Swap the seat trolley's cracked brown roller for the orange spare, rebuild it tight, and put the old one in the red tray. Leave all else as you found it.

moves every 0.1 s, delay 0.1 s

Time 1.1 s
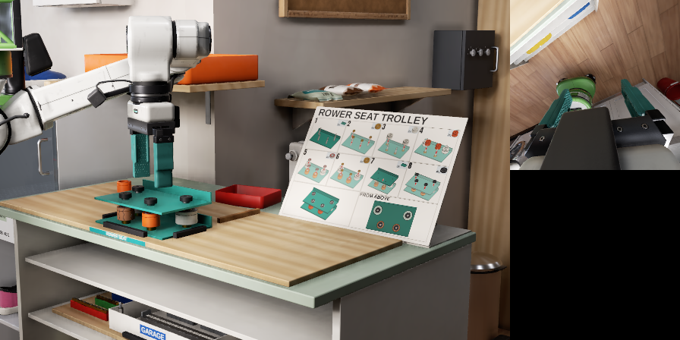C510 R456560569500600500546500411094e449515650

hold
R500497500
R500491500e500491500
R500482500e500482500
R500476500e500476500
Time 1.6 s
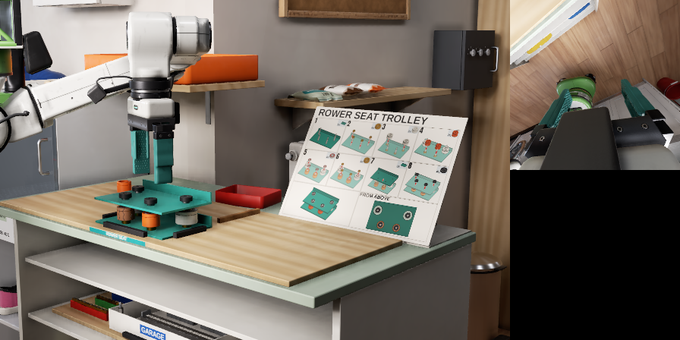C510 R456559569500600500546500411094e449514650

R500473500e500475500
R500473500e500475500
R500474500e500476500
R500477500e500477500
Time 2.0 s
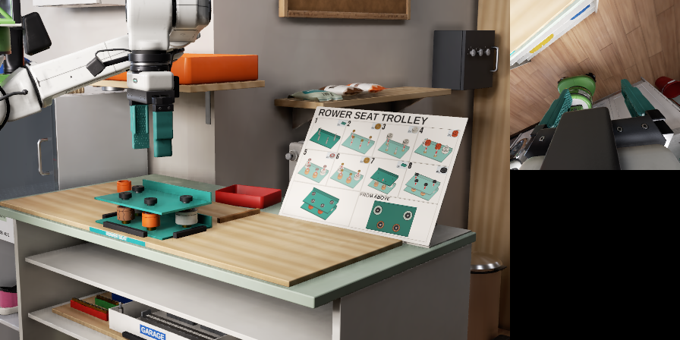C510 R456548569500600500546500411094e449503650

R499482500e500479500
R499489500e501486500
R500496500
hold
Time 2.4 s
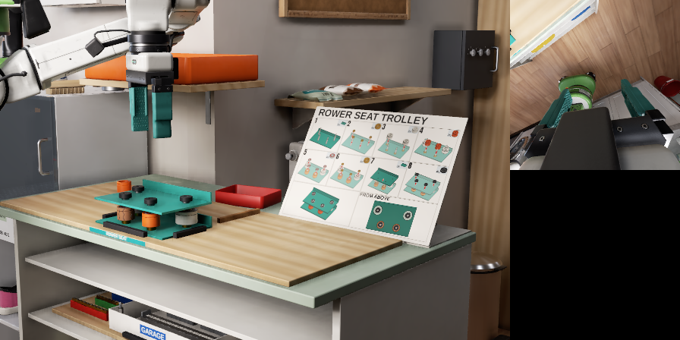C510 R456540569500600500546500411094e449495651

hold
hold
hold
hold
B500497504
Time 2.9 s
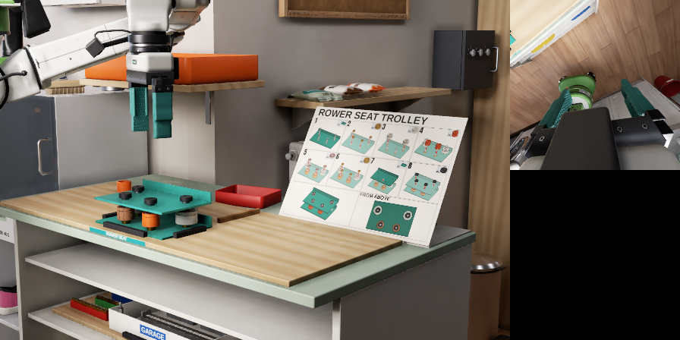C510 R456540569500600500546500411094e449495651

B499491512
B499485519
B499480526
B499474533
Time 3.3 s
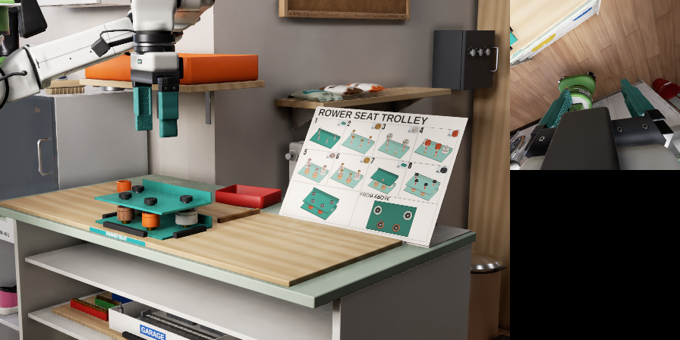C510 R458540572500600500550500413094e449495652

B499468540
B499464547
B499459553
B499454559
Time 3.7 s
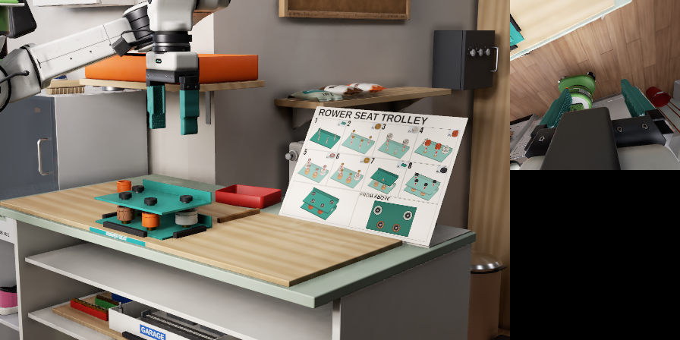C510 R465540581500600500561500421094e445495659

B499451564
B499448568
B499445571
B499442573
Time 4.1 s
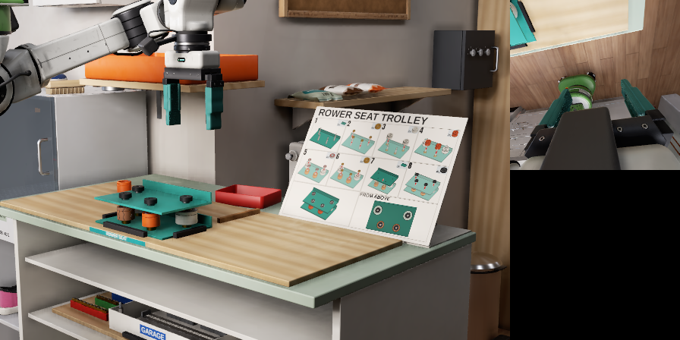C510 R472540596500600500575500434094e438495668

B499441576
B500440578
B500440577
B500440577
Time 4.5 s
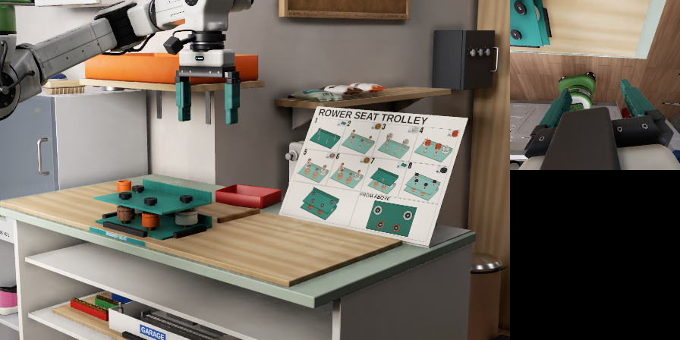C510 R478540614500600500589500454094e428495676

B499441576
B499443574
B500445572
B499447568
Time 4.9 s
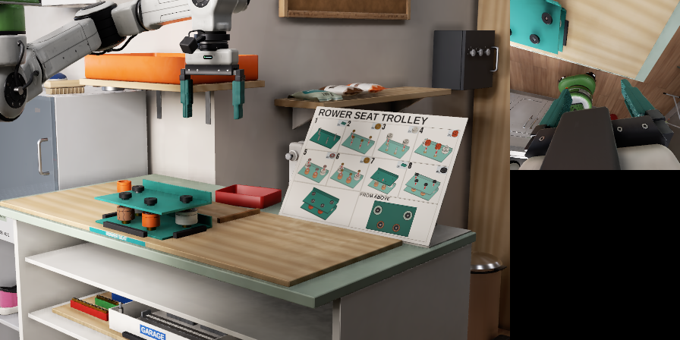C510 R478540633500600500597500475094e415495683

B499450564
B499454560
B499458554
B499462548
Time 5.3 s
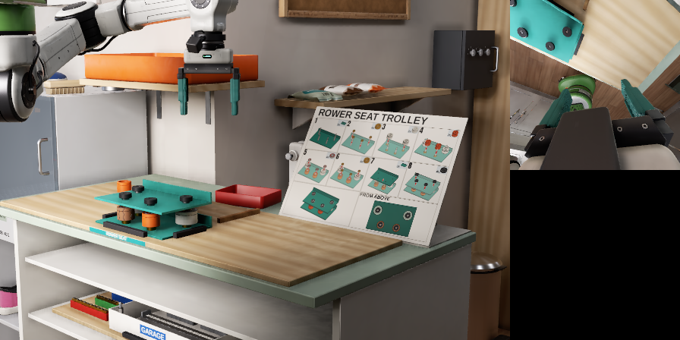C510 R475540649500600500600500494094e404495686

B499467542
B499473535
B499479527
B499484520
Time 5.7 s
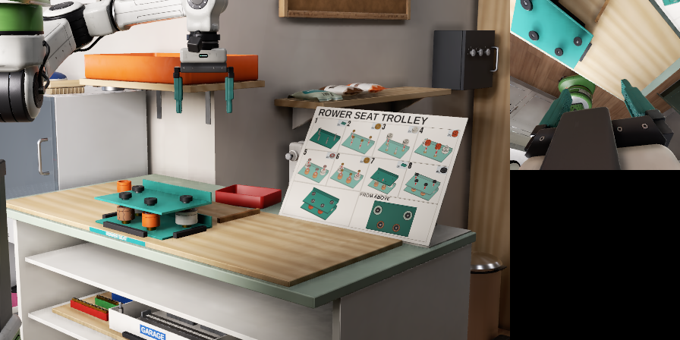C510 R472540659500600500600500506094e396495686

B499490513
hold
hold
hold
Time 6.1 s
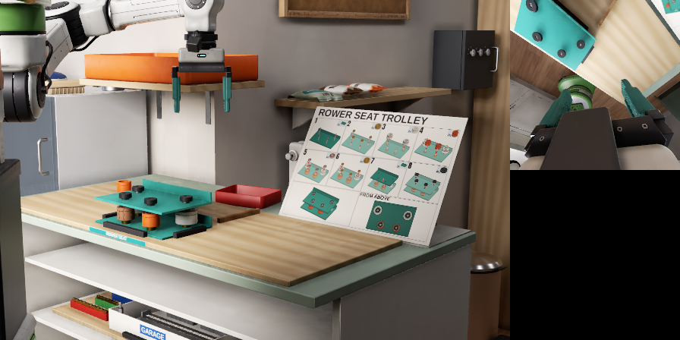C510 R471540661500600500600500509094e394495686

hold
hold
R500501501500505500500
R500503502500512500496
R501506505500521500500
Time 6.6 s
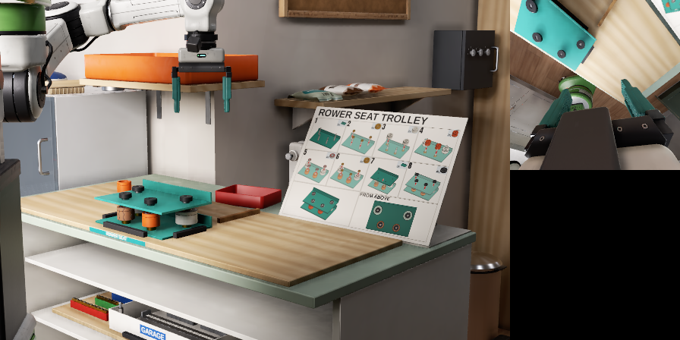C510 R471540661500600500600500506094e394496686

R501509507500530500492
R502512510500541500500e500518505
R502514511500550500490e500520505
R502516512500555500500e501519504
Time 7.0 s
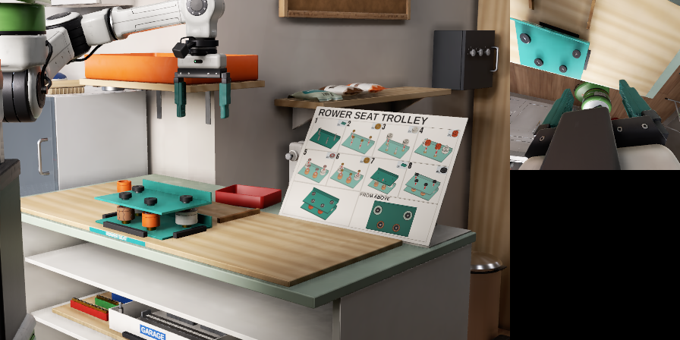C510 R472544664500600500594500465086e394502688

R502517513500557500496e501520504
R502517513500558500500e499520504
R502516512500558500495e500519503
R501516512501558500500e497508501
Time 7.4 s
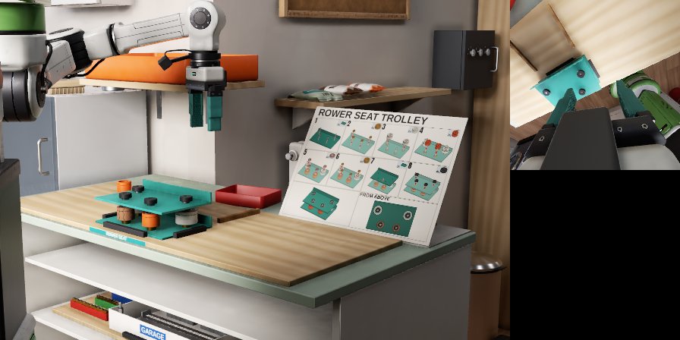C510 R473551670500600499539499408077e395510690

R500516512501558499495e494500500
R498516510500558500500e493504501
R496517508500557500495e493513502
R494517505500557500500e491516502
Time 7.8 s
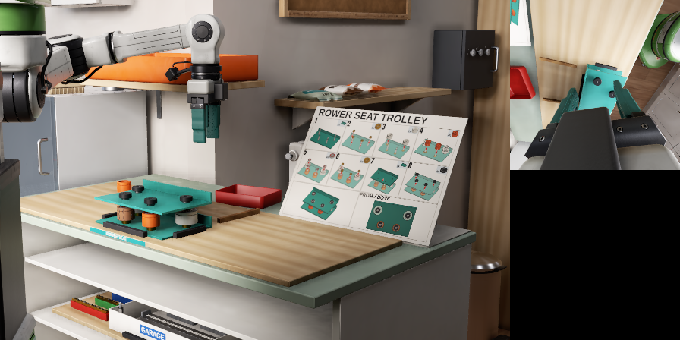C510 R473558674500600500458500409067e393513690

R492516503500558500495e491514501
R490517502500558500500e489515501
R489517501500558500495e487514501
R489516501500558499500e488511500
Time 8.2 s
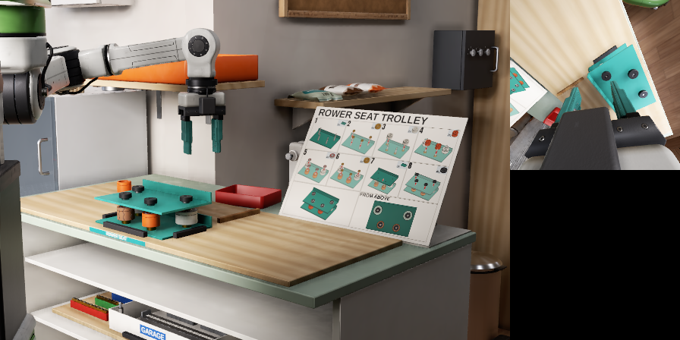C510 R470565676500600500405500470057e390520691

R489517500500558500496e488512500
R489516501500556500500e489511500
R490515501500554500497e489511499
R491513501500546500500e491510499
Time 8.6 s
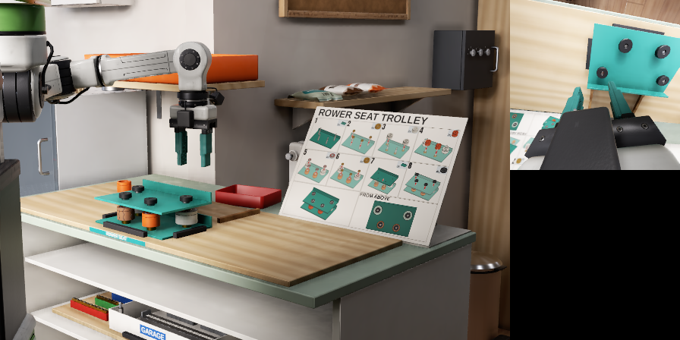C510 R465572676500600500413500550048e385524691

R493510500500537500500e493507499
R495508500500527500500e495505499
R497505500500517500500e494502500
R498502500500508500500
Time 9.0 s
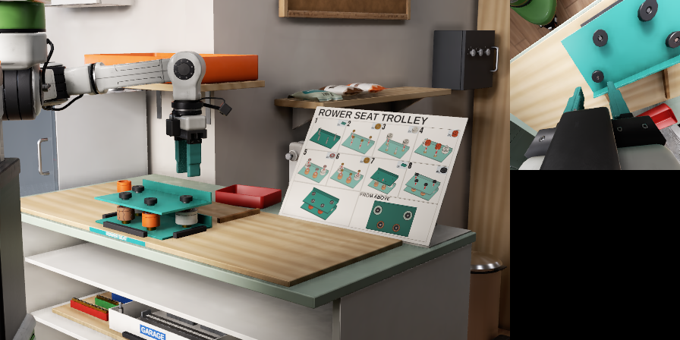C510 R462577677500600500453500588045e381528690

hold
hold
hold
hold
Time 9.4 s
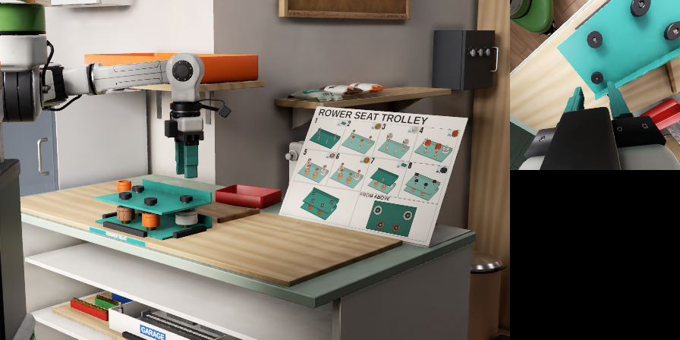C510 R461578677500600500459500591045e381528690

R500508501
R499518502
R498528503500499500500
R498533502
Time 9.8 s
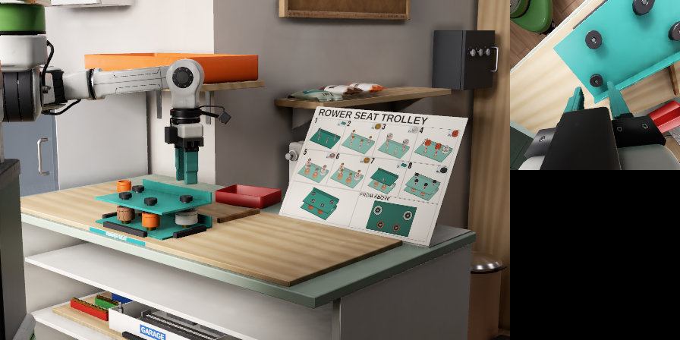C510 R461583677500600500459500591045e380530690

R499527501
R500516500
R500506500
hold
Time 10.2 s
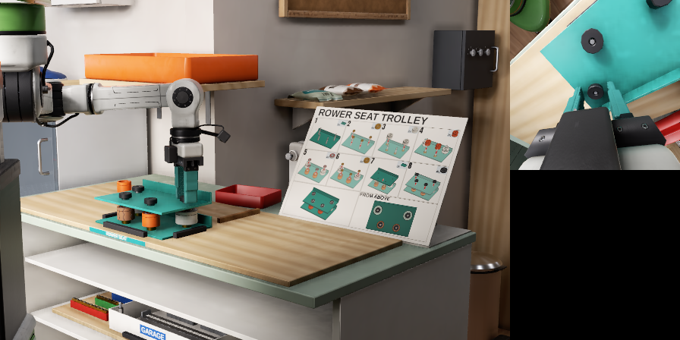C510 R461592678500600500458500591045e379536690

R500500500
hold
hold
R500499500500500500495
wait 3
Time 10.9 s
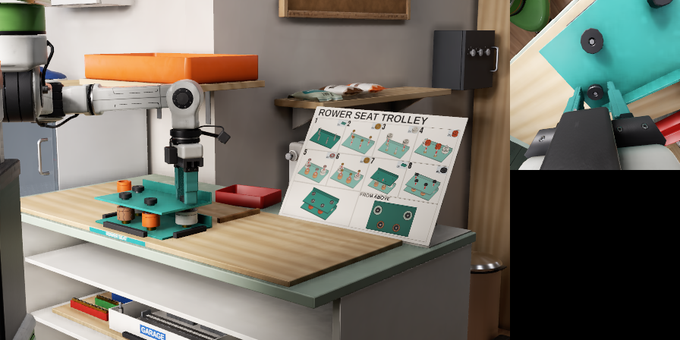C510 R461592678500600500458500591043e379537690

R500500500500500500496
hold
R499499500500500500479
hold
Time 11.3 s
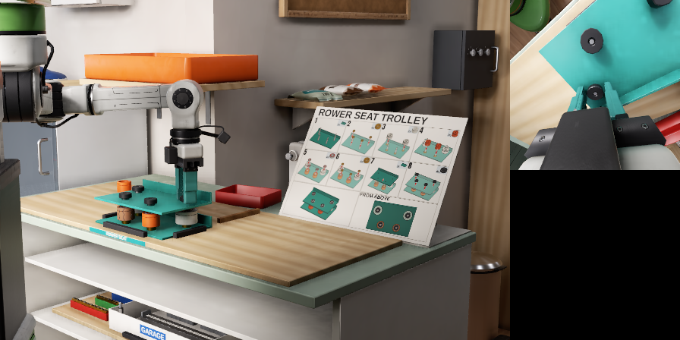C510 R461592678500600500458500591036e379537690

hold
hold
R500499500500487500500e499499500
R500499500500465500500
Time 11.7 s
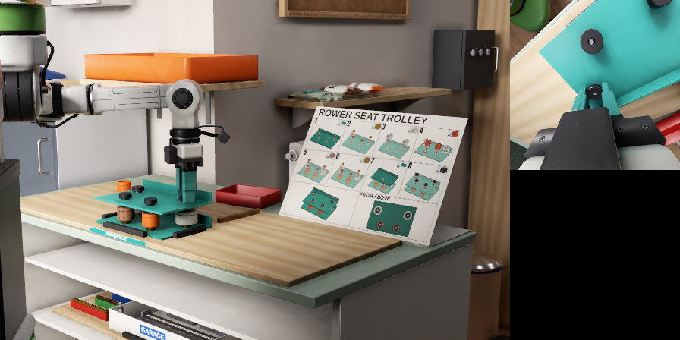C510 R461592678500600500458500591027e379537690

R500499500500448500500e499503500
R500499500500442500500
R500499500500441500500
R500499500500441500500
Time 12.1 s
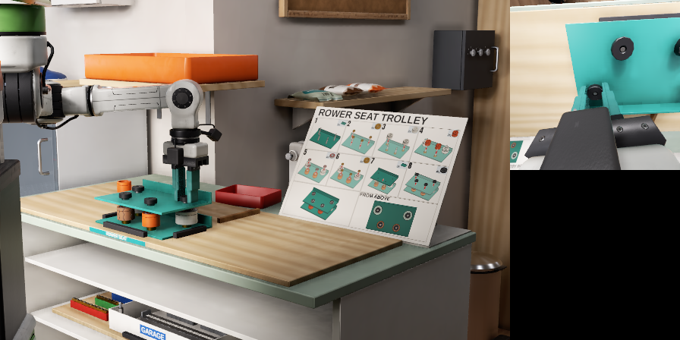C510 R461592678500600500412500548027e379538689

R500499500500441500500e501508498
R500499500500441500500
R500499500500441500500
R500499500500442500500e500507499
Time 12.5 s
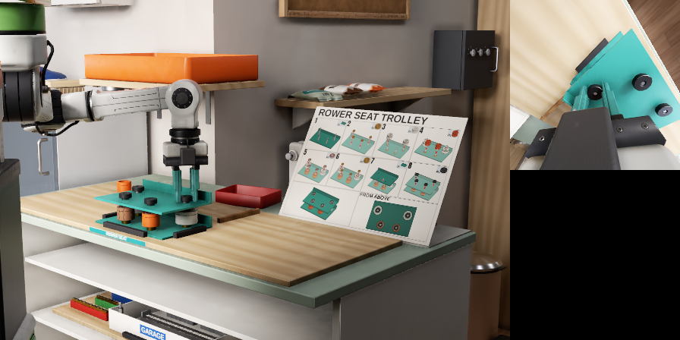C510 R461592678500600500403500476027e379542689

R500499500500442500500
R500499500500441500500e500495501
R500499500500441500500e500494501
R500499500500441500500
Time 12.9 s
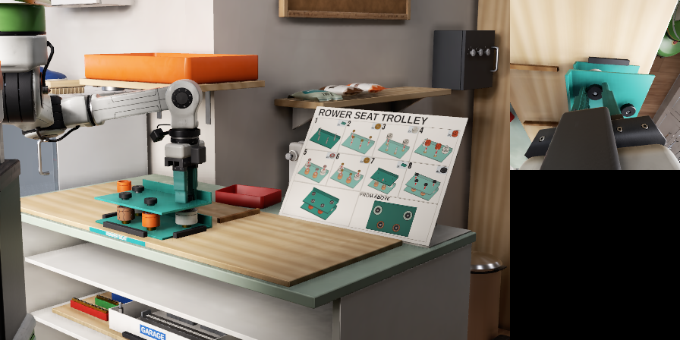C510 R461592678500600500453500412027e379544688

R500499500500441500500e501506499
R500499500500441500500e501495501
R500499500500441500500e499491502
R500499500500441500500
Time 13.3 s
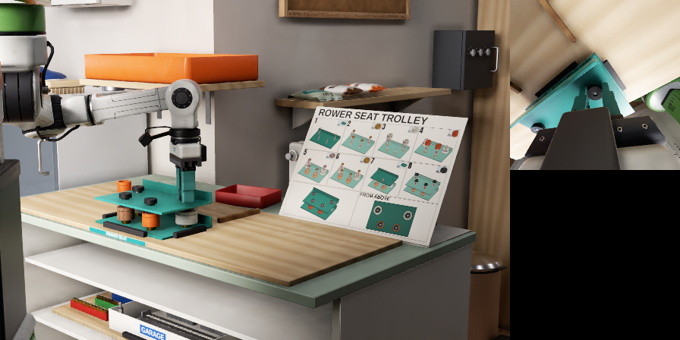C510 R461592678500600500535500406027e379544688

R500499500500441500500
R500499500500442500500e500499500
R500499500500442500500e499491502
R500499500500441500500
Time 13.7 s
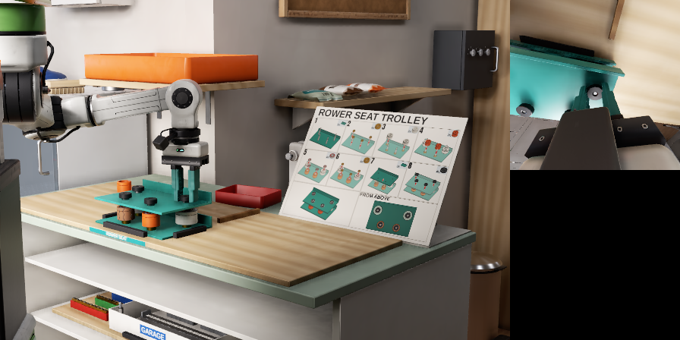C510 R461592678500600500597500474027e380545688

R500499500500441500500e500506499
R500499500500441500500e500499500
R500499500500441500500e500494501
R500499500500441500500e500499500
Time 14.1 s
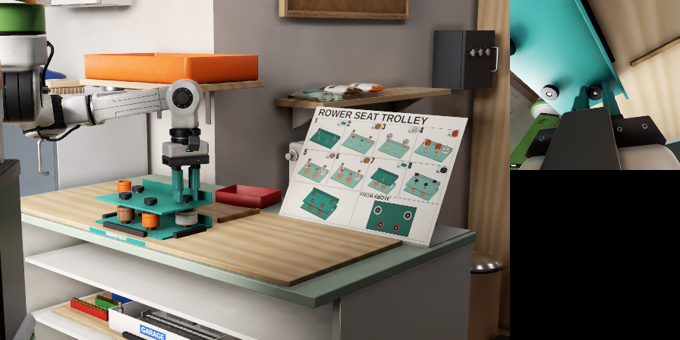C510 R461592678500600500583500555027e380544688

R500499500500454500510
R500499500500476500508
hold
hold
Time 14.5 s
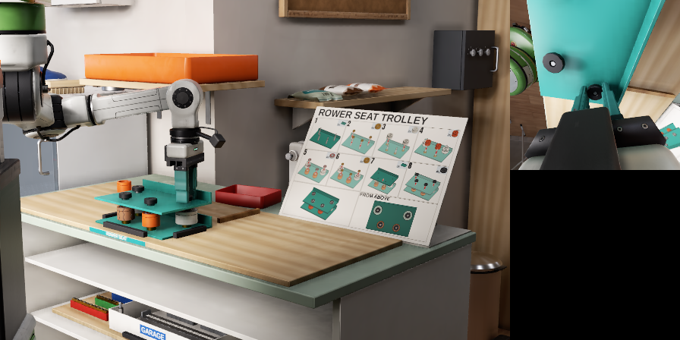C510 R461592678500600500535500594030e380545688

R500500500500513500500e500496501
R500500500500536500500
R500500500500552500500e499490502
R500500500500558500500
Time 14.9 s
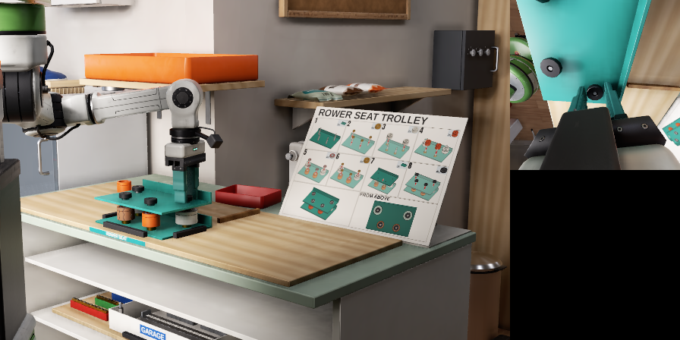C510 R461592678500600500554500584035e380544688

R500500500500559500500e498489502
R500499500500559500500
R500499499500558500500
R500500499500558500500e500493501
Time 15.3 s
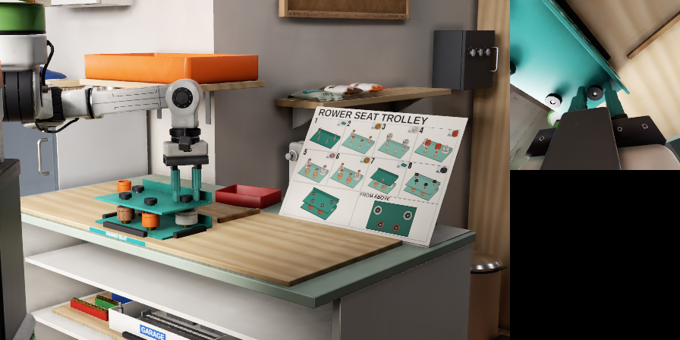C510 R461592678500600500599500515035e379539689

R499500500500559500500
R500499500500559500500e501491501
R500499500500559500500
R500499500500559500500e502492501
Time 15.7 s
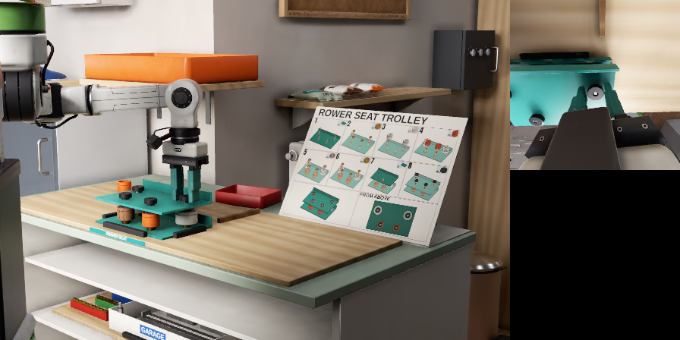C510 R461592678500600500577500436035e379537689

R500500500500558500500
R500500500500558500500e500492501
R500500500500559500500
R500500500500559500500
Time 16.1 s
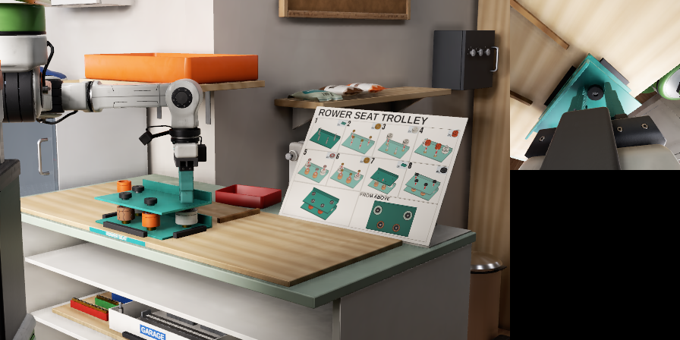C510 R461592678500600500514500401035e379534690

R500500499500559500500e501496500
R500499500500559500500
R500499500501559500500e499492501
R500500500500558500500
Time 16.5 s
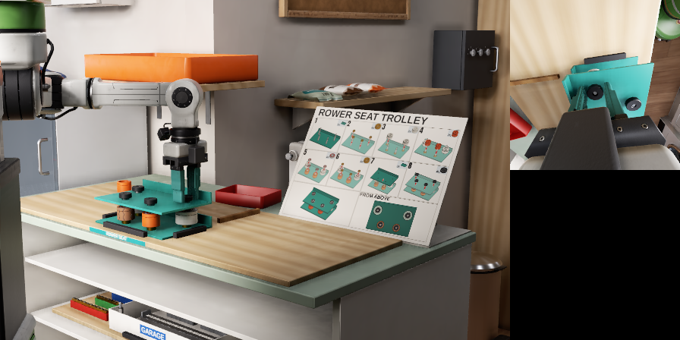C510 R461592678500600500427500431035e379532690

R500499499500558500500
R500499500500559500500e501496500
R500500500500559500500
R500500500500559500500e501495500
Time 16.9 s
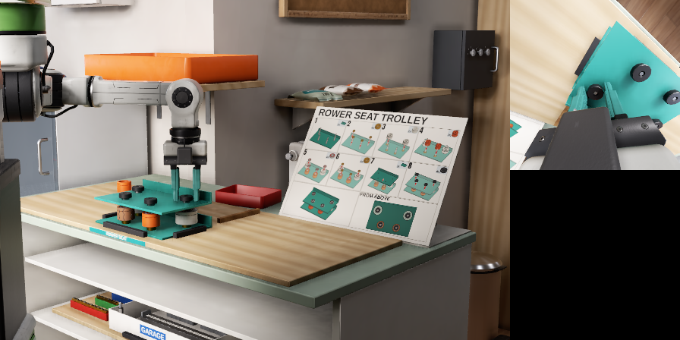C510 R461592678500600500400500509035e379530690

R500500499500558500500
R500499500500558500500e499495501
R500500500500546500480
R500499500500524500500
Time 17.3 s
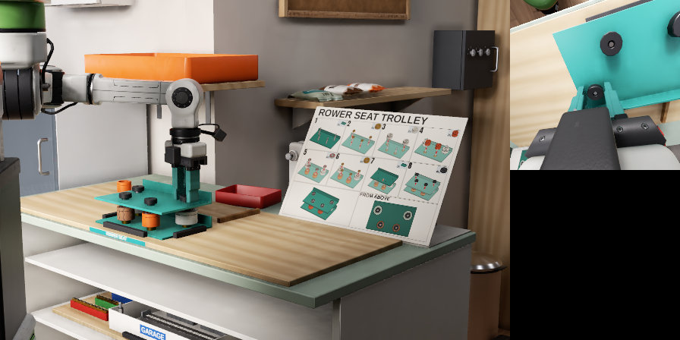C510 R461592678500600500432500573035e379528690

hold
hold
hold
hold
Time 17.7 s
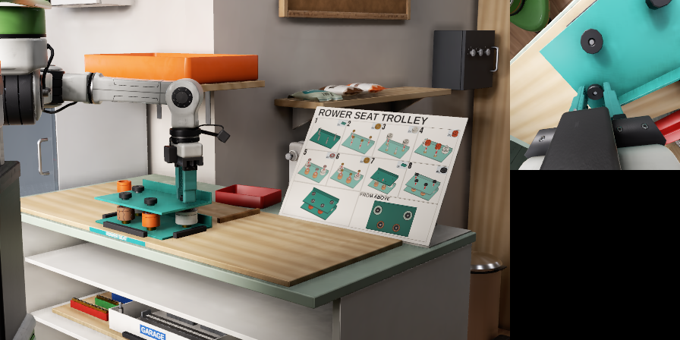C510 R461592678500600500458500591032e379528690

hold
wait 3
R500500500500477500500
R500500500500453500500e499503500
R500500500500442500500
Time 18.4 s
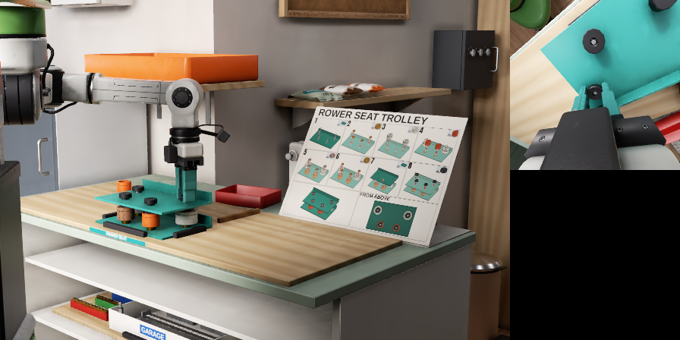C510 R461592678500600500448500585027e379529690

R500500500500442500500e499502500
R500500500500442500500
R500500500500441500500e499501500
R500500500500441500500
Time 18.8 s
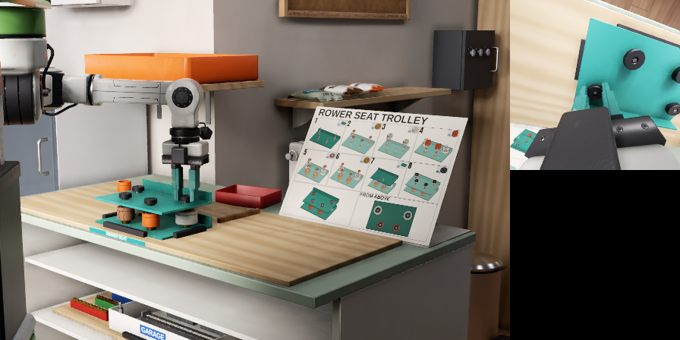C510 R461592678500600500402500519027e379530690

R500500500500441500500
R500500500500441500500e498503500
R500500500500441500500
R500500500500441500500
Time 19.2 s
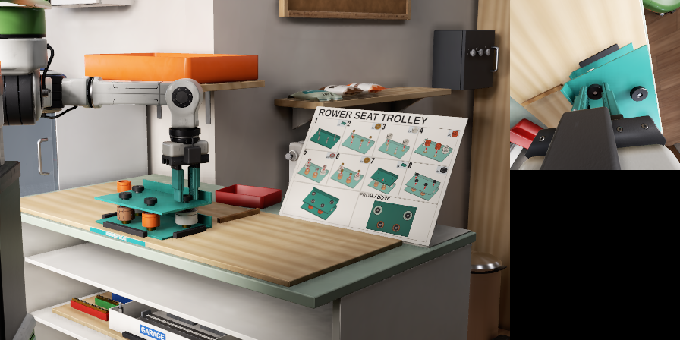C510 R461592678500600500421500439027e379531690

R500500500500441500500e499503500
R500500500500441500500
R500500500500442500500
R500500500500442500500e500506499
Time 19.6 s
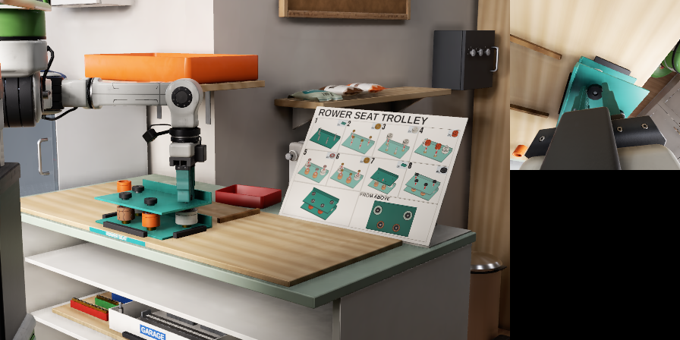C510 R461592678500600500494500400027e379533690

R500500500500441500500
R500500500500441500500e500504499
R500500500500441500500
R500500500500441500500e500503500
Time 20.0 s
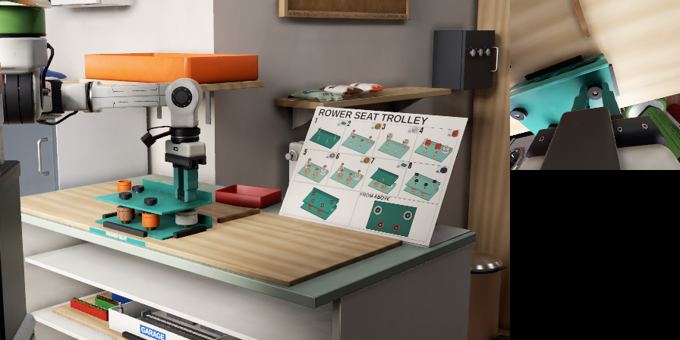C510 R461592678500600500570500429027e379535690

R500500500500441500500
R500500500500441500500
R500500500500441500500e501506499
R500500500500441500500
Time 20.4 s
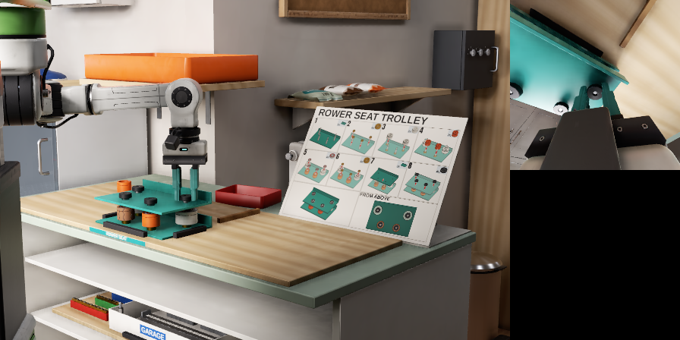C510 R461592678500600500600500506027e379538690

R500500500500442500500e501506499
R500500500500442500500
R500500500500445500510e501507499
R500500500500464500508
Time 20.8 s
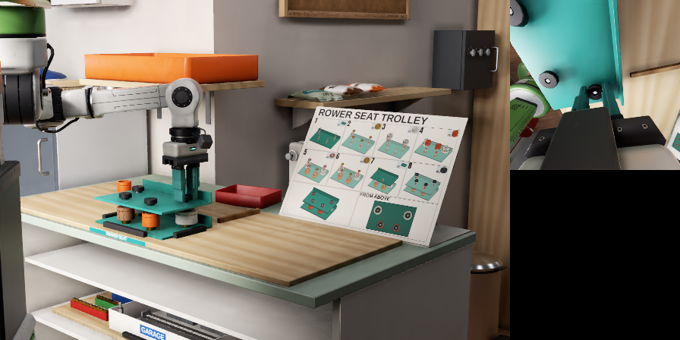C510 R461592678500600500570500571027e379540689

hold
hold
R500500500500504500500
R500500500500523500500
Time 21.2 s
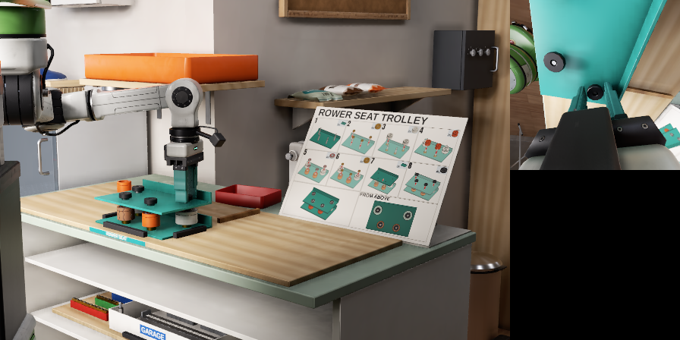C510 R461592678500600500535500594035e379541689

R500499500500545500500e500493501
R500499500500556500500
R500499500500558500500e500491501
R500500499500559500500
